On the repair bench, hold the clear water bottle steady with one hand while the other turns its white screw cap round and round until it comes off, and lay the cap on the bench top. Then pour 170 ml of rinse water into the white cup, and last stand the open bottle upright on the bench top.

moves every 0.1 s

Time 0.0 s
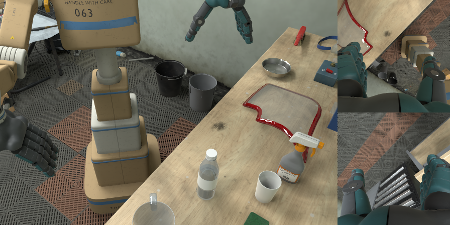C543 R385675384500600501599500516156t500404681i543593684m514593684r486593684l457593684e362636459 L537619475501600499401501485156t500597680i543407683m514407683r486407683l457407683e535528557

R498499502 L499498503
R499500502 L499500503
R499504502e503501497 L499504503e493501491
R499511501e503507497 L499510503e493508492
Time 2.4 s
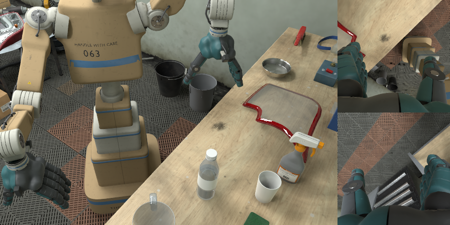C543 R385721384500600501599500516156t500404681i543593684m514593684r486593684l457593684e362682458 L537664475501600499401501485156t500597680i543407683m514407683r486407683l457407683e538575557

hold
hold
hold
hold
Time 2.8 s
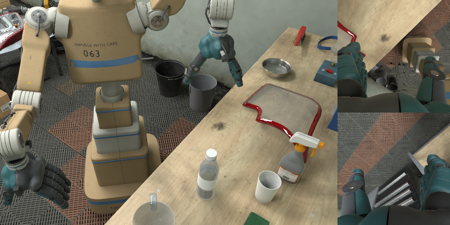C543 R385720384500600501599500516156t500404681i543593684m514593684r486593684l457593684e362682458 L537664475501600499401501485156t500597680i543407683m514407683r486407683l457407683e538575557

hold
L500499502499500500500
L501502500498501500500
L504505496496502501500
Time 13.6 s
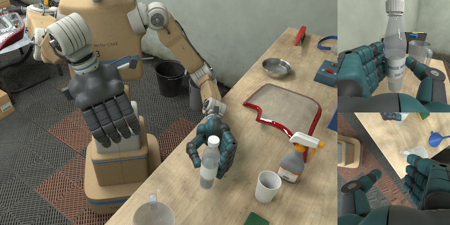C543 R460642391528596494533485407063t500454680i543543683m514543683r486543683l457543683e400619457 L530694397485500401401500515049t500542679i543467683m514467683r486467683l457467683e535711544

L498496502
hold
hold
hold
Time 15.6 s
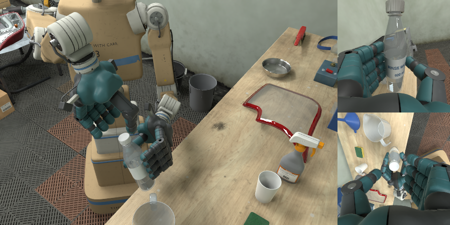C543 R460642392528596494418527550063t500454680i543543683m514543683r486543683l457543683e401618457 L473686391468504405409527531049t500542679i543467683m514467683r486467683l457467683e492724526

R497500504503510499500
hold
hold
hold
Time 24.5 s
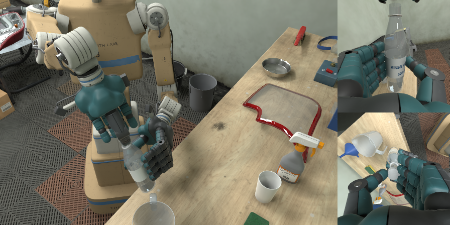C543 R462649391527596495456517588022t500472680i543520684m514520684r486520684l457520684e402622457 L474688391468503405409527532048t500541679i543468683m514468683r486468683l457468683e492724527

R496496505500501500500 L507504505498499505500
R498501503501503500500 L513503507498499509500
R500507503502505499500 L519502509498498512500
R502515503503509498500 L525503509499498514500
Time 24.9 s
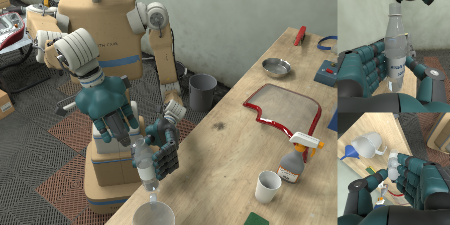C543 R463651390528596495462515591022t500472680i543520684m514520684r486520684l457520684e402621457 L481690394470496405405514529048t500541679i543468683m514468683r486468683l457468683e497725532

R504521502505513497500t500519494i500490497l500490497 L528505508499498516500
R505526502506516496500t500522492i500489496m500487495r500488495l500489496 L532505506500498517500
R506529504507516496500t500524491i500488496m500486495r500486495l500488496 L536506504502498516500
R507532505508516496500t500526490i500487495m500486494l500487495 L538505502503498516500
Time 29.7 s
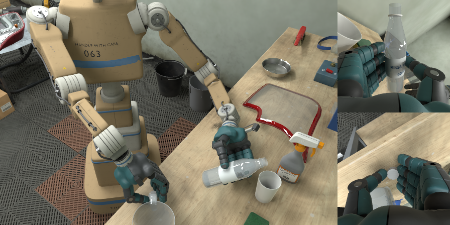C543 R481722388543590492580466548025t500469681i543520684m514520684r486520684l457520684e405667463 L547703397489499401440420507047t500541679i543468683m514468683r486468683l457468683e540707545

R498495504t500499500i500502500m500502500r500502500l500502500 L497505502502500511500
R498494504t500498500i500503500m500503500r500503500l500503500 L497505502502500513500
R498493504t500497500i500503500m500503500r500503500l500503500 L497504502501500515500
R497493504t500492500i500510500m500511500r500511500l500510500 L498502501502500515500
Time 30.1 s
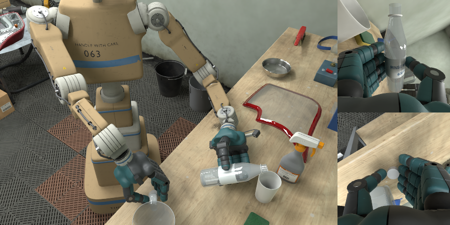C543 R481721388543590492580466548030t500467681i543523684m514523684r486523684l457523684e405667463 L547706397489499401458409505047t500541679i543468683m514468683r486468683l457468683e538708545

R497491504t500491500i500512500m500513500r500512500l500512500 L498499501502500515500
R497486505t500495500m500510500 L498495501502500515500
R495481506t500499500 L497493502502500515500t500477495i500511497m500511497r500511497l500511497
R492476508 L497488502502500515500
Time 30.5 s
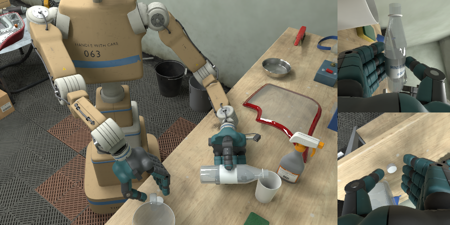C543 R480715389543590491581466548047t500461681i543534684m514534684r486534684l457534684e404668463 L547705397489500401480402502047t500541679i543468683m514468683r486468683l457468683e538708545

R489472511 L497485502502500514500t500473492i500513497m500513497r500513497l500513497
R486468515 L497484501501501511500
R484468517 L498487501501500508500
R484471516 L498490501500500505500
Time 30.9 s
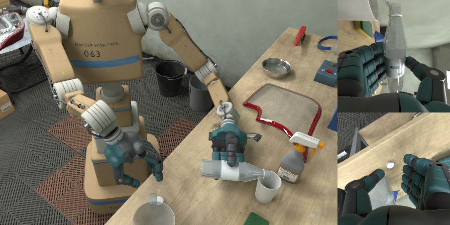C543 R475703394544589491581466548047t500462681i543534684m514534684r486534684l457534684e401674464 L546701397489500401495400501047t500541679i543468683m514468683r486468683l457468683e540706545

R486475514 L498493501500500503500
R490482510 L498495501500500502500
R494488507 L498495501
R496494505 L498496501500500501500
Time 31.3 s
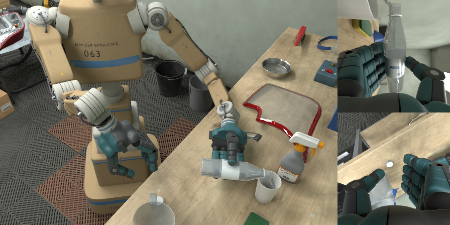C543 R471696397544590491580466548047t500462681i543534684m514534684r486534684l457534684e400675464 L546700397489499401498400501047t500541679i543468683m514468683r486468683l457468683e540706545

R498497503 L498495501500500502500
L498495502
L498495502500500501500
hold
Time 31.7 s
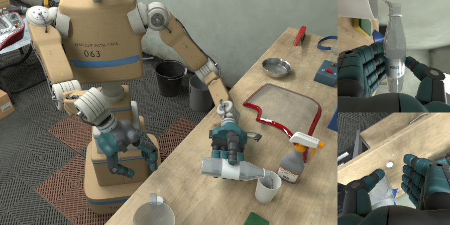C543 R470695398543590492580466548047t500462681i543534684m514534684r486534684l457534684e400675464 L546699398488499401501400501047t500541679i543468683m514468683r486468683l457468683e541706545

L498495501500500501500
hold
L498495501500500501500
hold
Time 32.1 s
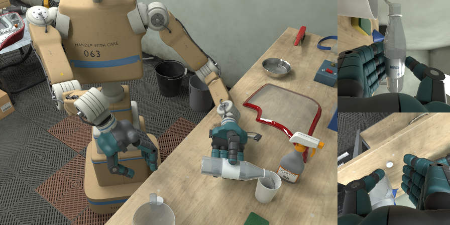C543 R470695398543590492580466548047t500462681i543534684m514534684r486534684l457534684e400675464 L546699397488499401502400500047t500541679i543468683m514468683r486468683l457468683e541705545

hold
hold
hold
hold
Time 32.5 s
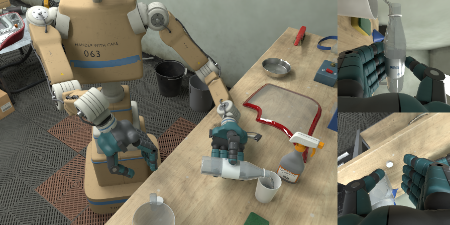C543 R470695398543590492580466548047t500462681i543534684m514534684r486534684l457534684e400675464 L546699398488499401503400500047t500541679i543468683m514468683r486468683l457468683e541705545

R497497502
R497496503
hold
hold
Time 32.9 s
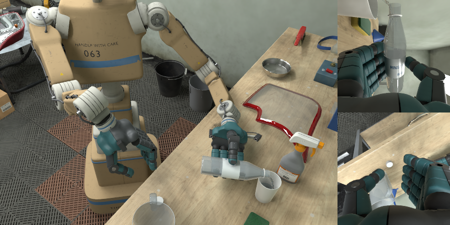C543 R470695398543590492580466548047t500462681i543534684m514534684r486534684l457534684e400675464 L546698398488499401503400500047t500541679i543468683m514468683r486468683l457468683e541705545

hold
hold
hold
hold
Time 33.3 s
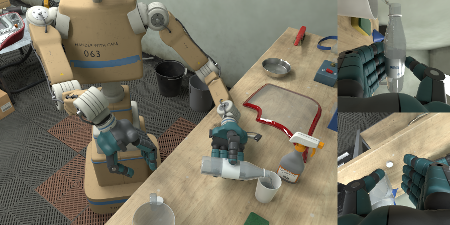C543 R470695398543590492580466548047t500462681i543534684m514534684r486534684l457534684e400675464 L546699397488499401503400500047t500541679i543468683m514468683r486468683l457468683e541705545

hold
hold
hold
hold
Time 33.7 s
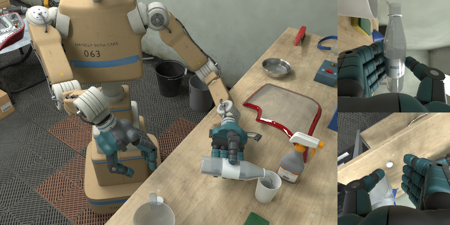C543 R470695398543590492580466548047t500462681i543534684m514534684r486534684l457534684e400675464 L546699397488499401503400500047t500541679i543468683m514468683r486468683l457468683e541705545

hold
hold
hold
hold
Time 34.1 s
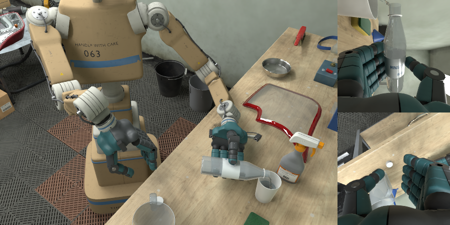C543 R470695398543590492580466548047t500462681i543534684m514534684r486534684l457534684e400675464 L546699398488499401503400500047t500541679i543468683m514468683r486468683l457468683e541705545

hold
hold
hold
hold
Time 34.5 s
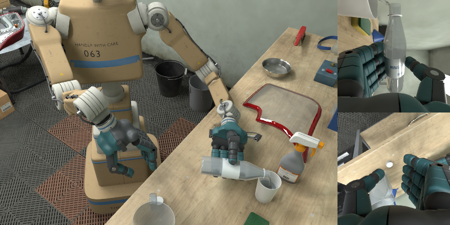C543 R470695398543590492580466548047t500462681i543534684m514534684r486534684l457534684e400675464 L546699398488499401503400500047t500541679i543468683m514468683r486468683l457468683e541705545

hold
hold
hold
hold
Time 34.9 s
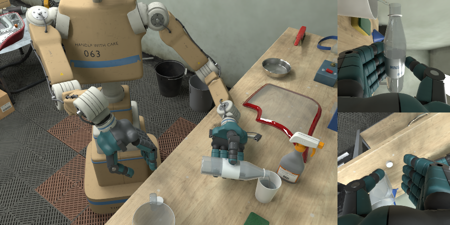C543 R470695398543590492580466548047t500462681i543534684m514534684r486534684l457534684e400675464 L546699398488499401503400500047t500541679i543468683m514468683r486468683l457468683e541705545

hold
hold
hold
hold
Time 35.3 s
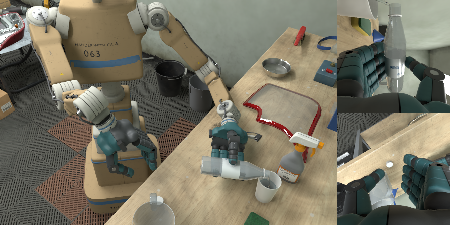C543 R470695398543590492580466548047t500462681i543534684m514534684r486534684l457534684e400675464 L546699398488499401503400500047t500541679i543468683m514468683r486468683l457468683e541705545

hold
hold
hold
hold
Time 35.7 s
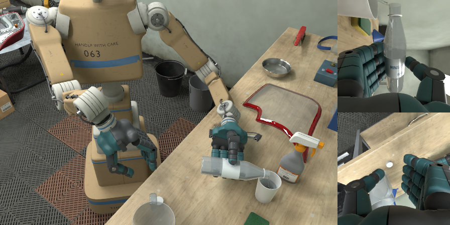C543 R470695398543590492580466548047t500462681i543534684m514534684r486534684l457534684e400675464 L546699398488499401503400500047t500541679i543468683m514468683r486468683l457468683e541705545

hold
hold
L498496501500500501500
hold
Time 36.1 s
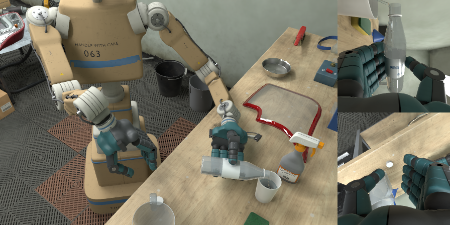C543 R470695398543590492580466548047t500462681i543534684m514534684r486534684l457534684e400675464 L546698397488499401504400500047t500541679i543468683m514468683r486468683l457468683e541705545

hold
hold
L498499501500499498500
L498502501500499495500
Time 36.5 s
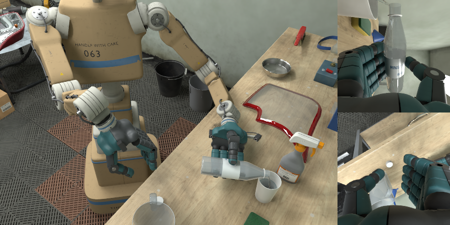C543 R470695398543590492580466548047t500462681i543534684m514534684r486534684l457534684e400675464 L546699397489499401503400500047t500541679i543468683m514468683r486468683l457468683e541706545

L498506502499500491500
L498510502498500488500
L498512501498500485500
L499510500498500484500
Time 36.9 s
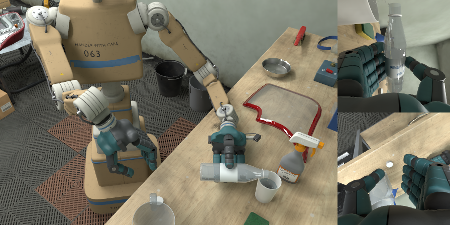C543 R470695398543590492580466548047t500462681i543534684m514534684r486534684l457534684e400675464 L546705398489500401482402503047t500541679i543468683m514468683r486468683l457468683e539708545

L500506501498500484500
L500501501498500484500
L499498501498499483500
L498494501498499483500
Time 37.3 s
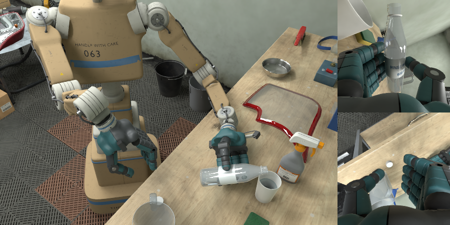C543 R470695398543590492580466548047t500462681i543534684m514534684r486534684l457534684e400675464 L547706397489499401458410505047t500541679i543468683m514468683r486468683l457468683e538708545

L498490501498500483500
L500487501498500483500
L499487501498500483500
L498489501498500483500
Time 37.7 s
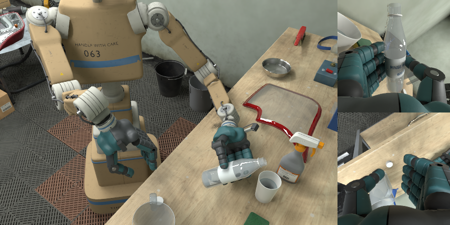C543 R470695398543590492580466548047t500462681i543534684m514534684r486534684l457534684e400675464 L547702397488500401435424508047t500541679i543468683m514468683r486468683l457468683e539707545

L497493500498500484500
L495496499498499484500
L493496498497499484500
L492496497497500484500
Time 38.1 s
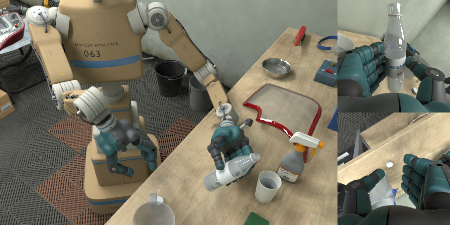C543 R470695398543590492580466548047t500462681i543534684m514534684r486534684l457534684e400675464 L545701396489499401418443510047t500541679i543468683m514468683r486468683l457468683e539707544

L491497496498500484500
L490497496498500484500
L489497495497500484500
L490499495497500484500
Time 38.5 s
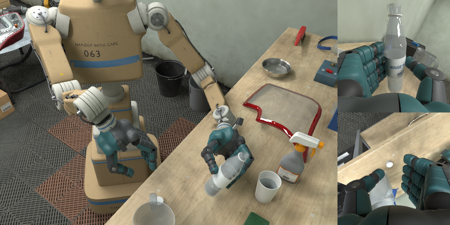C543 R470695398543590492580466548047t500462681i543534684m514534684r486534684l457534684e400675464 L542702394488498401407466512047t500541679i543468683m514468683r486468683l457468683e536709542

L491501496498500485500
L492503497499500485500
L493505497499500484500
L495506498499499485500
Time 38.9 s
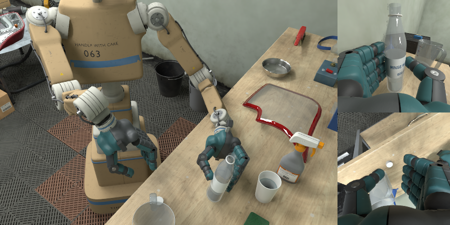C543 R470695398543590492580466548047t500462681i543534684m514534684r486534684l457534684e400675464 L539705392488499401401490512047t500541679i543468683m514468683r486468683l457468683e533711539

L497504500499499489500
L498502501499500493500
L498499501500500496500
hold
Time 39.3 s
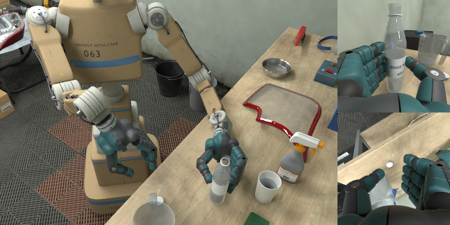C543 R470695398543590492580466548047t500462681i543534684m514534684r486534684l457534684e400675464 L539707391489500401401500511047t500541679i543468683m514468683r486468683l457468683e532712539

hold
hold
hold
hold
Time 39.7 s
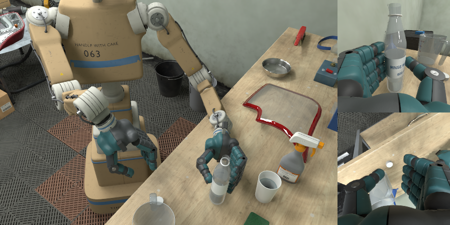C543 R470695398543590492580466548047t500462681i543534684m514534684r486534684l457534684e400675464 L539707391489500401401500511047t500541679i543468683m514468683r486468683l457468683e532711539

hold
hold
hold
hold
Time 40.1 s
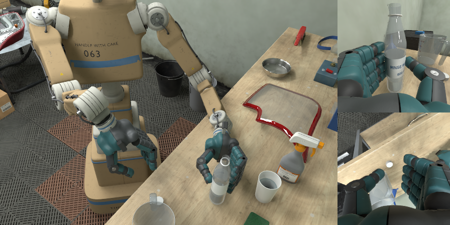C543 R470695398543590492580466548047t500462681i543534684m514534684r486534684l457534684e400675464 L539707391489500401401500511047t500541679i543468683m514468683r486468683l457468683e532711539

hold
L498498501
L498501501
L498502502
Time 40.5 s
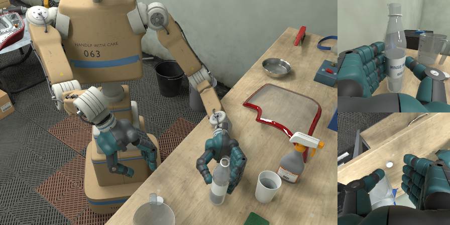C543 R470695398543590492580466548047t500462681i543534684m514534684r486534684l457534684e400675464 L539708391489500401401500511047t500541679i543468683m514468683r486468683l457468683e532712539

L498502502
L498503501
L498503501
L498497501
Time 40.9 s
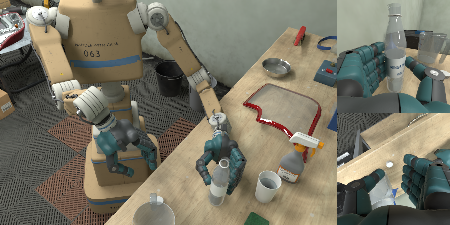C543 R470695398543590492580466548047t500462681i543534684m514534684r486534684l457534684e400675464 L539709391489499401401500511047t500541679i543468683m514468683r486468683l457468683e531712539

hold
hold
hold
hold
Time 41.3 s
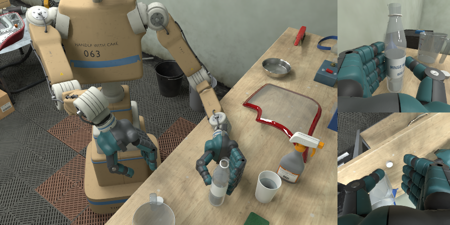C543 R470695398543590492580466548047t500462681i543534684m514534684r486534684l457534684e400675464 L539709391489500401401499511047t500541679i543468683m514468683r486468683l457468683e531712539

hold
Lt500474493i500512497m500512497r500512497l500512497
Lt500487498i500506499m500506499r500506499l500506499
Lt500501500i500499500m500499500r500499500l500499500
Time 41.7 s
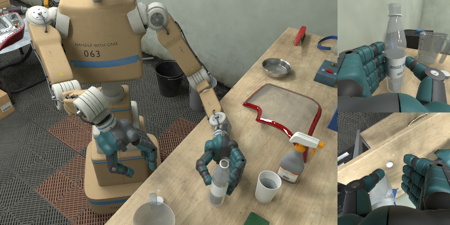C543 R470695398543590492580466548047t500462681i543534684m514534684r486534684l457534684e400675464 L539709391489500401401499511048t500541679i543468683m514468683r486468683l457468683e531712539

hold
Lt500501500i500498500m500498500r500498500l500498500
Lt500501500i500498500m500498500r500498500l500498500
Lt500502500i500497500m500497500r500497500l500497500
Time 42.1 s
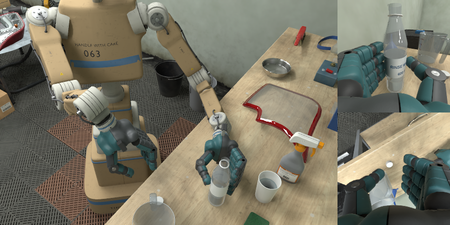C543 R470695398543590492580466548047t500462681i543534684m514534684r486534684l457534684e400675464 L539709391489500401401500511053t500544680i543465683m514465683r486465683l457465683e531712539

Lt500509500i500487500m500487500r500487500l500487500
L499497501t500515500i500481499m500481499r500481499l500482499
Lt500516501i500485500m500486500r500486500l500486500
Lt500509501i500493500m500493500r500493500l500493500
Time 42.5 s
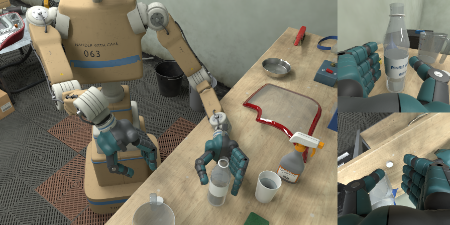C543 R470695398543590492580466548047t500462681i543534684m514534684r486534684l457534684e400675464 L539709391489500401401499511082t500557680i543449683m514449683r486449683l457449683e531712539

Lt500502500
Lt500497500
L498497503t500496500
L498497506
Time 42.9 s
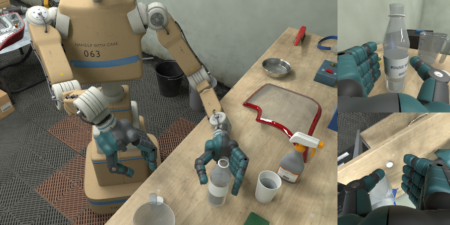C543 R470695398543590492580466548047t500462681i543534684m514534684r486534684l457534684e400675464 L539709392489500401401499511082t500556680i543448683m514448683r486448683l457448683e531712539

L499497512
L500496519
L502493527
L502489535
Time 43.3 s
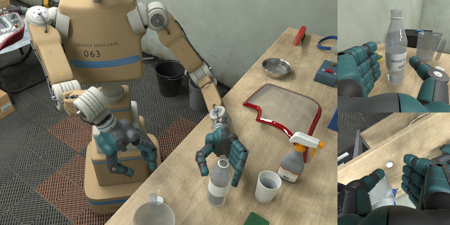C543 R470695398543590492580465548047t500462681i543534684m514534684r486534684l457534684e400675464 L540708401489500401401499511081t500555680i543448683m514448683r486448683l457448683e534712547

L501487537
L501486535
L500488528
L499491519
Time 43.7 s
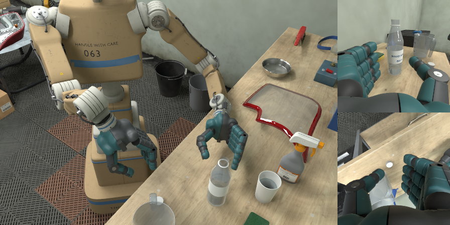C543 R470695398543590492580466548047t500462681i543534684m514534684r486534684l457534684e400675464 L542704415489500401401500511081t500555680i543448683m514448683r486448683l457448683e541706562

L498493510
hold
hold
hold
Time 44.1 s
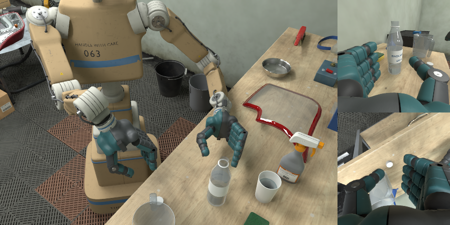C543 R470695398543590492580466548047t500462681i543534684m514534684r486534684l457534684e400675464 L542703416489500401401500511081t500555680i543448683m514448683r486448683l457448683e543705565

R498498502 L498497501
hold
hold
hold
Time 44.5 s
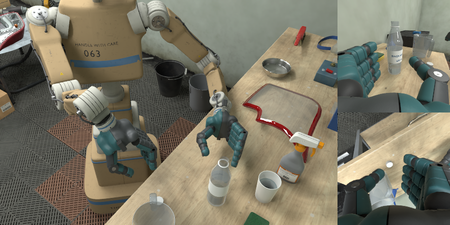C543 R470695398543590492580466548047t500462681i543534684m514534684r486534684l457534684e400675464 L542703416489500401401500511081t500555680i543448683m514448683r486448683l457448683e543704565

hold
hold
hold
hold
